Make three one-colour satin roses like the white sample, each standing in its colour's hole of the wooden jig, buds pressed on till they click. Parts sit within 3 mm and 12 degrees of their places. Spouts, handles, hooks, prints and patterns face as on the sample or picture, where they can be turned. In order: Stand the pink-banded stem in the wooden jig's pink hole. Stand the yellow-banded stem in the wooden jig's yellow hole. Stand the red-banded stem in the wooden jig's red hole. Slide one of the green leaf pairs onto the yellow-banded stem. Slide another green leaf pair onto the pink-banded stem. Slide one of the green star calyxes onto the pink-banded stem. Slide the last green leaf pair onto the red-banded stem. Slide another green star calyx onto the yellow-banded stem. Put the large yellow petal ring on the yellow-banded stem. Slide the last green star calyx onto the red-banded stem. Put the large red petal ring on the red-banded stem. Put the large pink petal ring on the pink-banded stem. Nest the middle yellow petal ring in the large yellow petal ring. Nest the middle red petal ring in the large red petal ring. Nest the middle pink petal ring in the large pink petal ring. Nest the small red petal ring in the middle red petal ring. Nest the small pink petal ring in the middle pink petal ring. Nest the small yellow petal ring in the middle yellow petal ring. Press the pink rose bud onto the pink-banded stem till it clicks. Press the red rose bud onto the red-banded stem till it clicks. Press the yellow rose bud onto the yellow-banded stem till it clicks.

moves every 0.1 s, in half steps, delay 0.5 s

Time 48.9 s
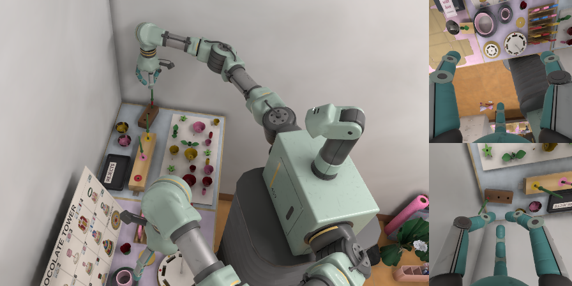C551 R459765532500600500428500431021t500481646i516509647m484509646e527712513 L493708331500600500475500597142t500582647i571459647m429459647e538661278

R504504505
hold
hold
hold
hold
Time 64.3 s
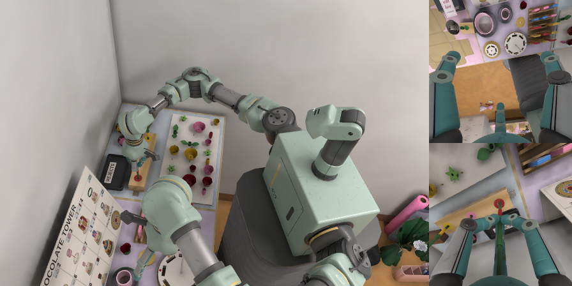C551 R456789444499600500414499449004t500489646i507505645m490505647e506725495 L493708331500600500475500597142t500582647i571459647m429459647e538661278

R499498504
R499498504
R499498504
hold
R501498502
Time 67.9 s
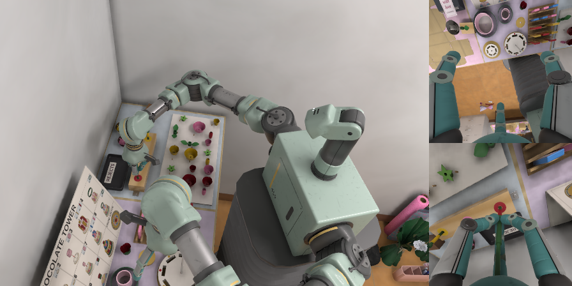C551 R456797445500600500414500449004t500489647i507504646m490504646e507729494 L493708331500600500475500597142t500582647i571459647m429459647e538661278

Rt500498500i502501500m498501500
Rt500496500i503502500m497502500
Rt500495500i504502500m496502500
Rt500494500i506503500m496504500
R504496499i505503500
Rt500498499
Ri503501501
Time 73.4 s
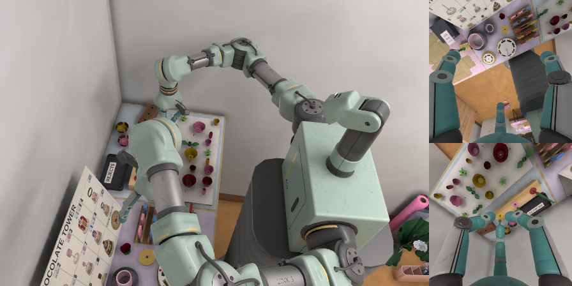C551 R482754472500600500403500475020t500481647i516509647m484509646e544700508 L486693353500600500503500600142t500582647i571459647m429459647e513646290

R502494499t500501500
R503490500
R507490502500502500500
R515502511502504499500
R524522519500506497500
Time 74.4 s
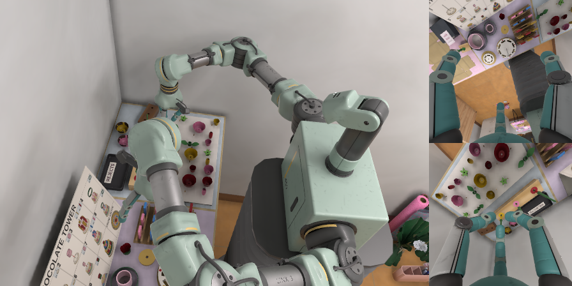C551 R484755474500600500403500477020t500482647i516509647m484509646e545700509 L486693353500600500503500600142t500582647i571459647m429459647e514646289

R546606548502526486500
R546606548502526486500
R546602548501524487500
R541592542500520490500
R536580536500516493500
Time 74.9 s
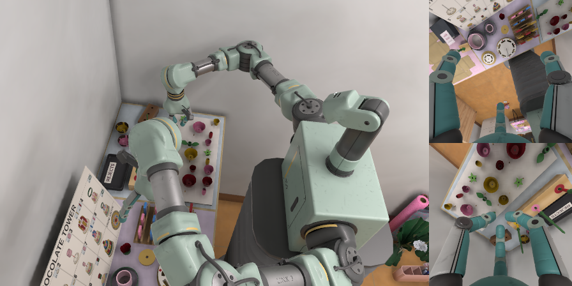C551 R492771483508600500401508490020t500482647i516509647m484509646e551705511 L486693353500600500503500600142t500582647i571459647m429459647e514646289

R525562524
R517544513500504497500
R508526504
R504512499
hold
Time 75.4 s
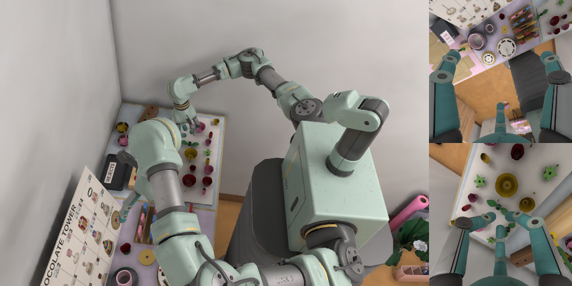C551 R502796494519598498402519508020t500482647i516509647m484509646e556714511 L486693353500600500503500600142t500582647i571459647m429459647e514646289

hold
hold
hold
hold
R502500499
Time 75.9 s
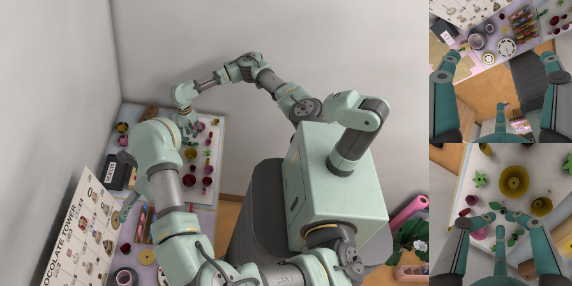C551 R504803496520598498403520510020t500482647i516509647m484509646e556716511 L486693353500600500503500600142t500582647i571459647m429459647e514646289

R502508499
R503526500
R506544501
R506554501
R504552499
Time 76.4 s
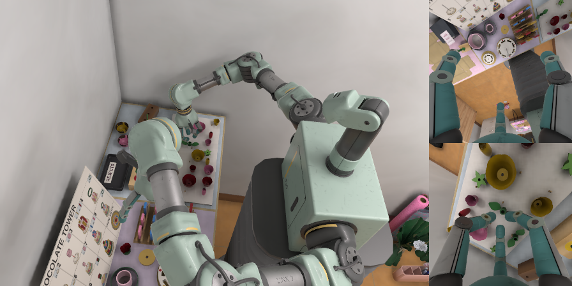C551 R504803496520598498403520510020t500482647i516509647m484509646e556716511 L486693353500600500503500600142t500582647i571459647m429459647e514646289

R502536499
R502518499
R500504497
hold
hold
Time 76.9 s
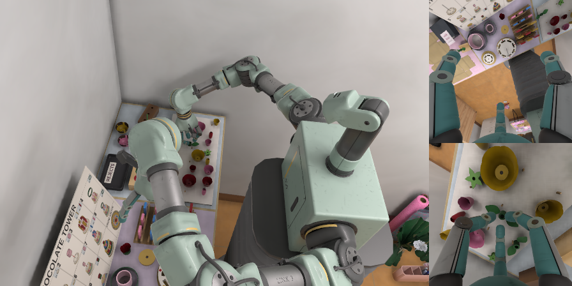C551 R504811497520598498403520510020t500482647i516509647m484509646e555720509 L486693353500600500503500600142t500582647i571459647m429459647e514646289

Rt500505500i496498500m503499500
Rt500506500i495498500m504498500
Rt500506500i495498500
Rt500506499i495497499m504498500
Rt500503498i496498498m503498498
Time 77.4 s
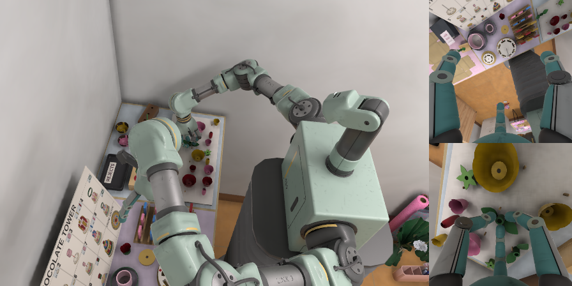C551 R504815497520598498403520510020t500482647i516509647m484509646e554723507 L486693353500600500503500600142t500582647i571459647m429459647e514646289

Rt500503498i495497497m504498498
Rm504497497
hold
Rm504498498
hold
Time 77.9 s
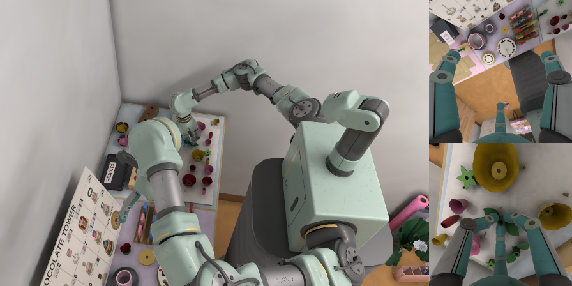C551 R504815497520598498403520510012t500488647i513507647m487508647e554723508 L486693353500600500503500600142t500582647i571459647m429459647e514646289

hold
R503494498
R502490499
R502482499
R502474499
R500466497500496500500
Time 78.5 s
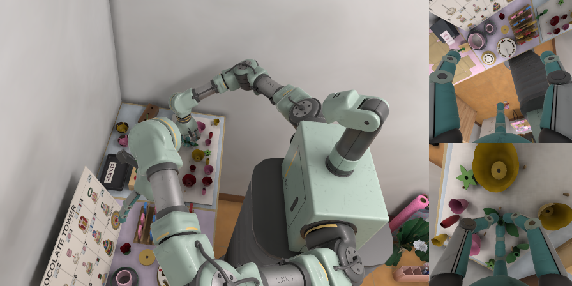C551 R504815497520598498403520510011t500487647i512507647m487507646e554723507 L486693353500600500503500600142t500582647i571459647m429459647e514646289

R499460496500490500500
R493456498499480498500
R488454497500470497500
R479454498500462497500
R476458495500456497500
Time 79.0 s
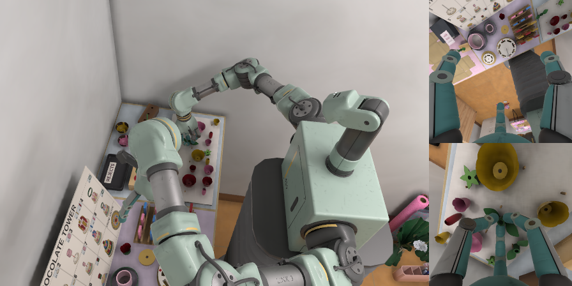C551 R504813497520598498403520510011t500487647i512507647m487507646e554722508 L486693353500600500503500600142t500582647i571459647m429459647e514646289

R475460496500454497500
R476464495500454497500
R478466497500454497500
R478468497500454497500
R478468497503454498500
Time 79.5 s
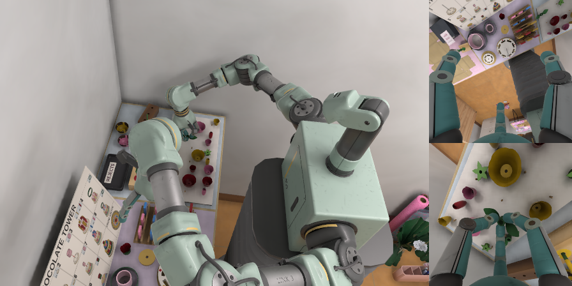C551 R501804497521598502403521491011t500487647i512507647m487507646e553718509 L486693353500600500503500600142t500582647i571459647m429459647e514646289

R478470497503454498500
R478472497503454498500
R480472497500454497500
R480472497502454499500
R480472497502454499500
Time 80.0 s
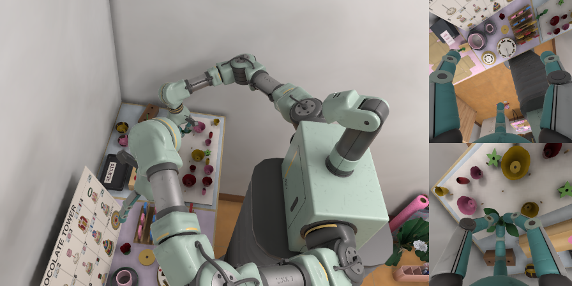C551 R496797497521597509412523458011t500487647i512507647m487507646e549717507 L486693353500600500503500600142t500582647i571459647m429459647e514646289

R480474497503454498500
R480474497503454498500
R480474497503454498500i497497498
R480474497503454500500
R482474496503454500500
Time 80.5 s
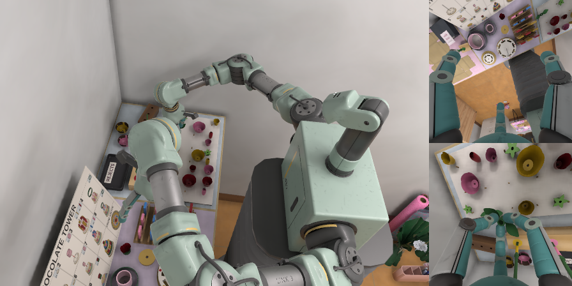C551 R490791497518597518433525430011t500487647i512507647m487507646e546716506 L486693353500600500503500600142t500582647i571459647m429459647e514646289

R482474496503454500500
R482474496503454498500
R480474497503454498500
R480476497504454499500
R482476496503454500500
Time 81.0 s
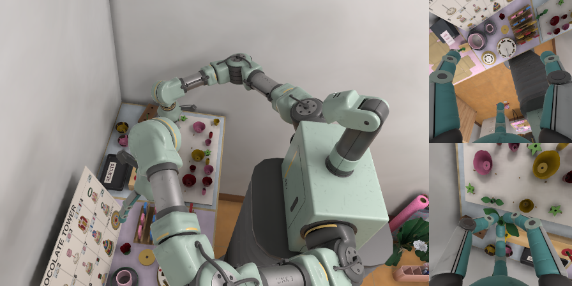C551 R485786497510596525464527411011t500487647i512507647m487507646e544715505 L486693353500600500503500600142t500582647i571459647m429459647e514646289

R483474497503454500500
R483472497503454500500
R482472499503454500500
R480474497503454500500
R479472498503454500500
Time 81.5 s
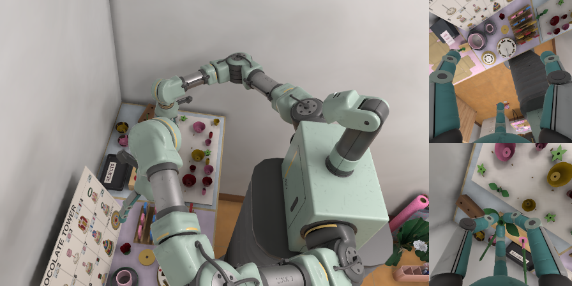C551 R480781497502595530494530405011t500487647i512507647m487507646e544714505 L486693353500600500503500600142t500582647i571459647m429459647e514646289

R479472498504454502500
R479470498504454502500
R478470497502454503500
R476468498501454502500
R474466499501454502500
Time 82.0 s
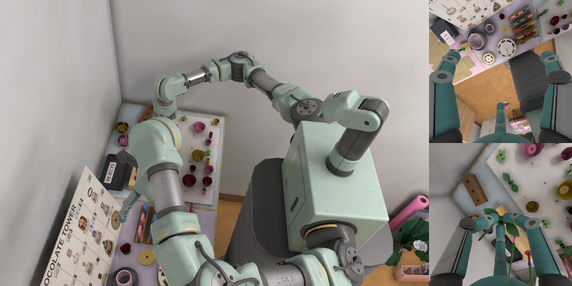C551 R476776497492595530528531409011t500487647i512507647m487507646e545713506 L486693353500600500503500600142t500582647i571459647m429459647e514646289

R472464499502454503500
R469462498502454503500
R467464499502458503500
R467466499501464502500
R473476497501478502500
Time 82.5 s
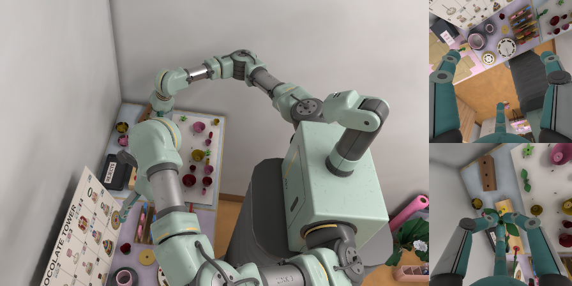C551 R470770496480594527557533425011t500487647i512507647m487507646e547712507 L486693353500600500503500600142t500582647i571459647m429459647e514646289

R480484497
R490494497
R498498497
hold
hold
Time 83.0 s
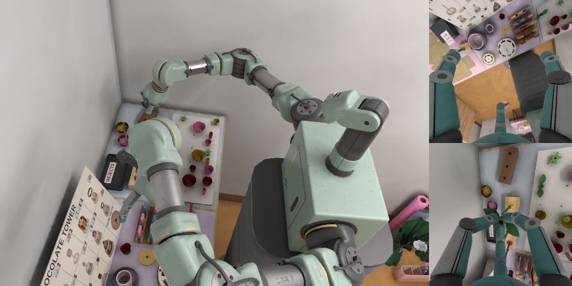C551 R462763497471594520577535447011t500487647i512507647m487507646e546711508 L486693353500600500503500600142t500582647i571459647m429459647e514646289

R503498498
Ri496499498m503497498
hold
hold
hold
hold
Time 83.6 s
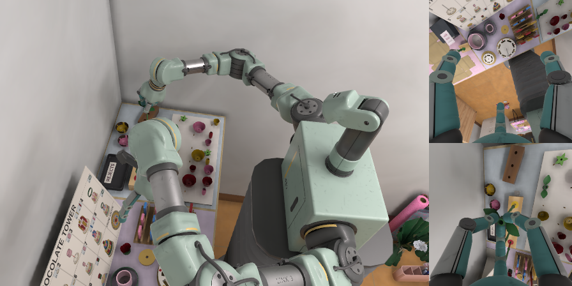C551 R460763496470593520578536448011t500487647i512507647m487507646e545711507 L486693353500600500503500600142t500582647i571459647m429459647e514646289

hold
hold
Ri497497498m504499498
hold
hold
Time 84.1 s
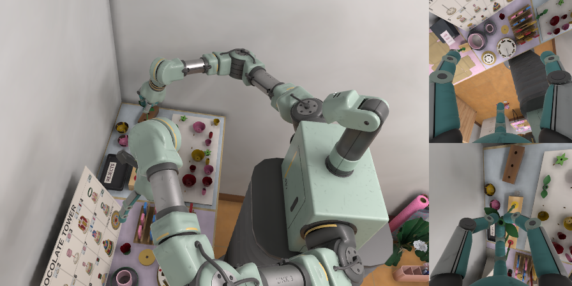C551 R460763496470593520578536448011t500487647i512507646m487507646e545711507 L486693353500600500503500600142t500582647i571459647m429459647e514646289

R503500498
R503504498502498499500
R504516499
R503526500
R503532500500498500500
R502530499500496500500
R503524498
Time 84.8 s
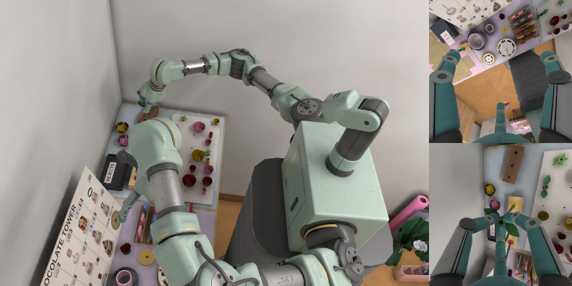C551 R460763496470593520578536448011t500487647i512507646m488507646e545711507 L486693353500600500503500600142t500582647i571459647m429459647e514646289

R503520498
R503524498501498502500
R502530496500496500500
R502534496
R502534496498496501500
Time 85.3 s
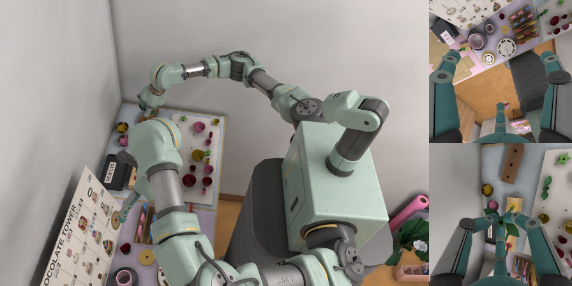C551 R460769497471594520579535450011t500487647i512507646m488507646e545713506 L486693353500600500503500600142t500582647i571459647m429459647e514646289

R502526496
R502516496
Rt500504498i497498499m502498499
hold
hold
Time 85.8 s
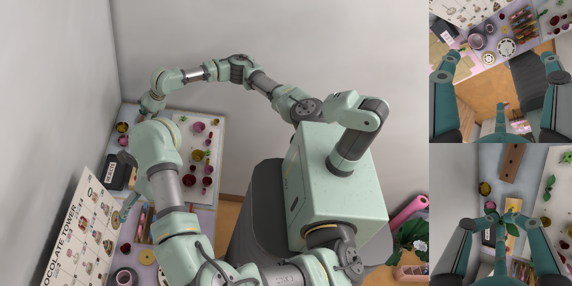C551 R460775497470594519580535452011t500487647i512507646m488507646e545716506 L486693353500600500503500600142t500582647i571459647m429459647e514646289

R503498498
R503500498
R503504498
R503506498
R503508498500502500500
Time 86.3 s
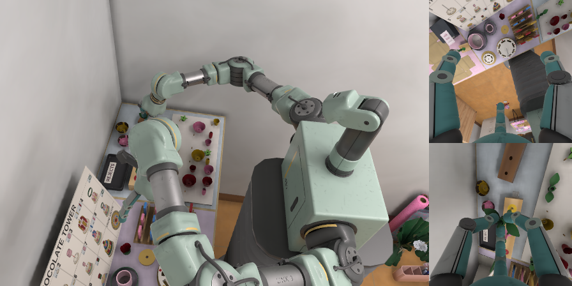C551 R460780496470593518581535453011t500488646i513507647m487507646e546718505 L486693353500600500503500600142t500582647i571459647m429459647e514646289

R503512498
R502520496500504500500
R502532496502506499500
R502538496502508499500
R502542496501508502500
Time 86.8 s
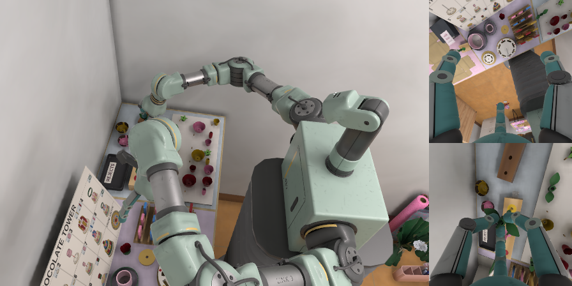C551 R460781496470594518581535453011t500488646i513507647m487507646e546719505 L486693353500600500503500600142t500582647i571459647m429459647e514646289

R502540493501506502500
R502536496i496498498m504498499
R502526496500502500500
R502514496
hold
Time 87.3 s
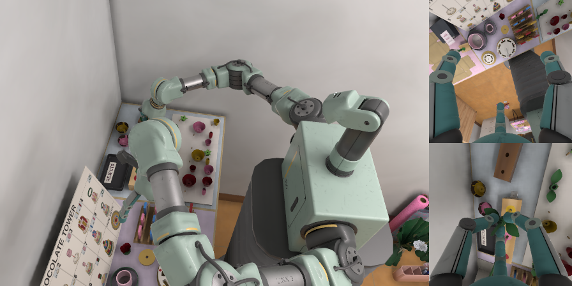C551 R460787496471594520579535450012t500488646i513507647m487507646e545721504 L486693353500600500503500600142t500582647i571459647m429459647e514646289

R503500498
hold
hold
hold
Rt500502499i497498498m503499498
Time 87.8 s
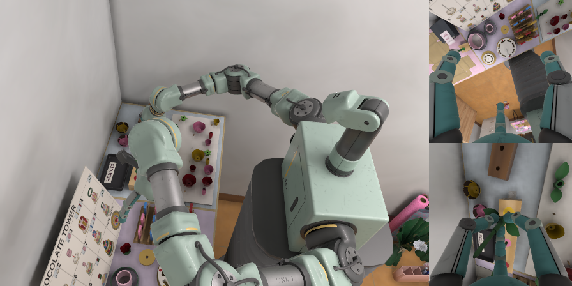C551 R460794496471593521577536448012t500488646i512507647m487507647e544725502 L486693353500600500503500600142t500582647i571459647m429459647e514646289

Rt500501500i499499500m501500500
Rt500499500i501500500m499500500
Rt500498500i502501500m498501500
Rt500496500i503502500m497502500
hold
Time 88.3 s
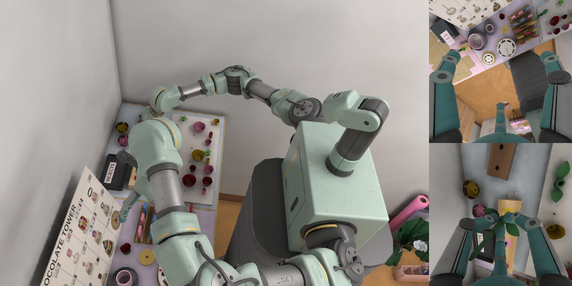C551 R460795496471593521577536447012t500488646i513507647m487507647e544725502 L486693353500600500503500600142t500582647i571459647m429459647e514646289

Rt500497500i501501500m499501500
hold
hold
R502492499
R502488499
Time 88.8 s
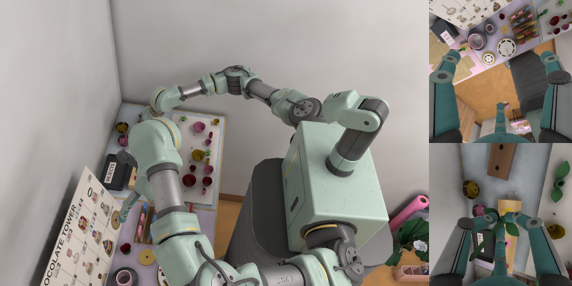C551 R460795496471593521577535447019t500484647i515509647m484509647e544725502 L486693353500600500503500600142t500582647i571459647m429459647e514646289

R502474499
R503462498
R502442499
R503430500
R502420503
R504418502
R503424500
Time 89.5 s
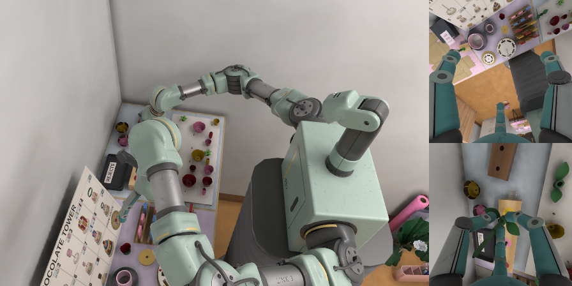C551 R460794496471594521577535447020t500482647i516509647m484509647e544724502 L486693353500600500503500600142t500582647i571459647m429459647e514646289

R503432500500502500500
R507442502500506500500
R515450507499512498500
R529472513498522497500
R543496521496530495500
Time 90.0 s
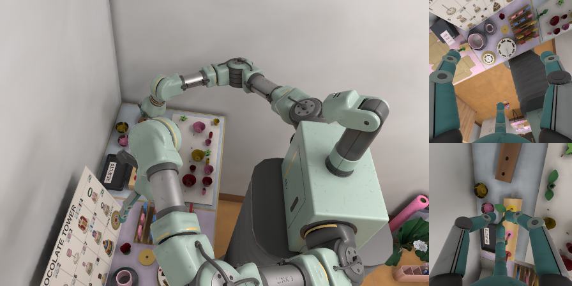C551 R460780496471593521577536448020t500482647i516509647m484509647e545718505 L486693353500600500503500600142t500582647i571459647m429459647e514646289

R549522523496538495500
R549538523495542496500
R545546521495546496500
R541548519494546495500
R539546516494548495500
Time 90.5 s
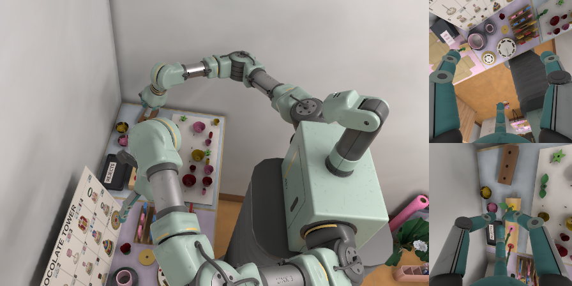C551 R462768498473594522574535442020t500482647i516509647m484509647e546713507 L486693353500600500503500600142t500582647i571459647m429459647e514646289

R539546516493548498500
R539546516493548498500
R539546519493546498500
R533542515493538498500
R527536513494532499500
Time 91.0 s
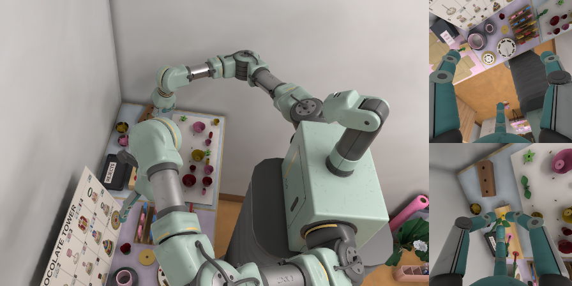C551 R473777504485596525550529419020t500482647i516509647m484509647e550714509 L486693353500600500503500600142t500582647i571459647m429459647e514646289

R522530509496526501500
R522530509497524500500
R527540510497528500500
R529552513496530501500
R525554511496526501500
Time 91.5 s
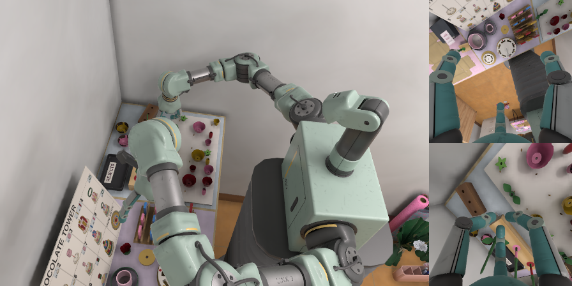C551 R480787508495597524523524406020t500482647i516509647m484509647e552716509 L486693353500600500503500600142t500582647i571459647m429459647e514646289

R518546507
R508528501500506500500
R503514498
hold
hold
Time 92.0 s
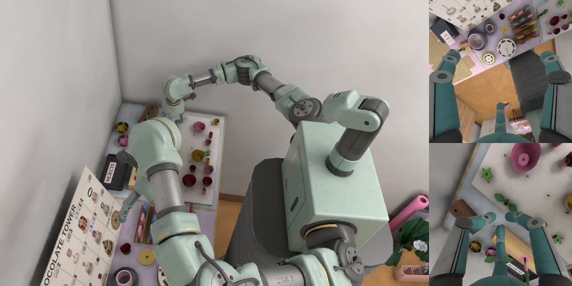C551 R486796510500598521502521402020t500482647i516509647m484509647e553719509 L486693353500600500503500600142t500582647i571459647m429459647e514646289

hold
hold
R504500499
R503506498
R503520498
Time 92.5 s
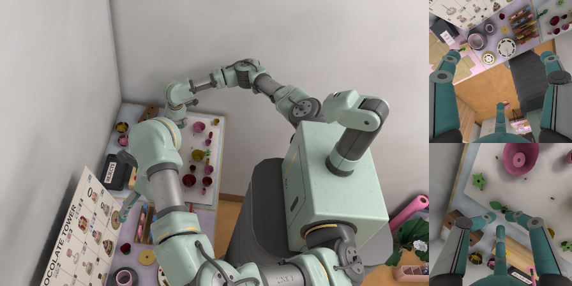C551 R487803511501598520496520402020t500482647i516509647m484509647e554722508 L486693353500600500503500600142t500582647i571459647m429459647e514646289

R503534498
R502544499e484520485
R502544499
R500536497
R502526499
R503516498
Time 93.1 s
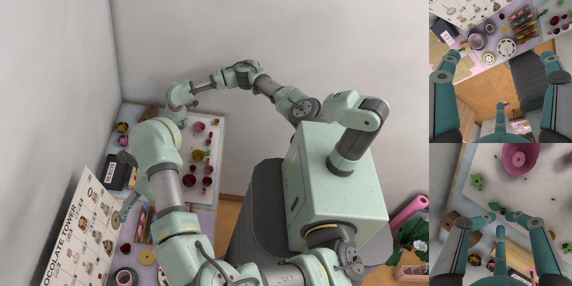C551 R488806511501598520496520402020t500482647i516509647m484509647e554723507 L486693353500600500503500600142t500582647i571459647m429459647e514646289

R503508498
hold
hold
hold
Rt500505500i495497500m505497500
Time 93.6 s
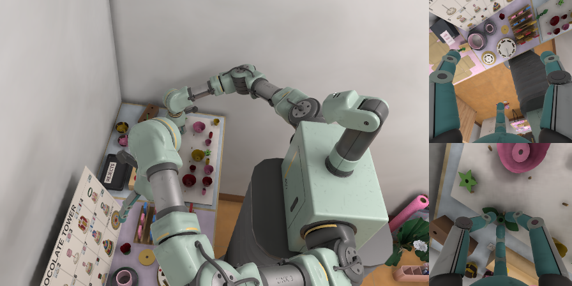C551 R488815511501598520496520402020t500482647i516509647m484509647e551727505 L486693353500600500503500600142t500582647i571459647m429459647e514646289

hold
Rt500505500i495497500
Rt500501499i498499499m501499499
Rt500504498i495497497m505497497
hold
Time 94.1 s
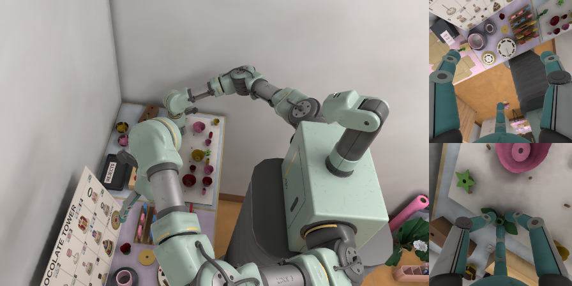C551 R488815511501598520496520402020t500482647i516509647m484509647e551727505 L486693353500600500503500600142t500582647i571459647m429459647e514646289

hold
hold
R503494498
R503490498
R503482498
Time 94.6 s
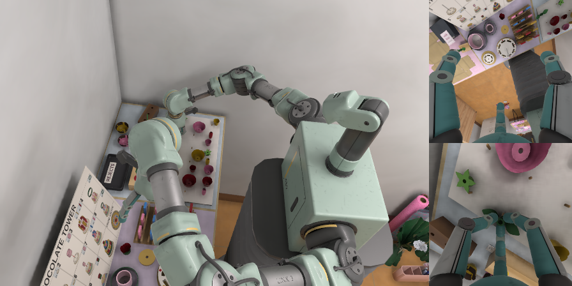C551 R488815511501598520496520402012t500486647i512507647m487507647e551727505 L486693353500600500503500600142t500582647i571459647m429459647e514646289

R500474497
R500462497
R498452494500496500500
R497434490501488502500
R493420483503480500500
R488404477504472499500
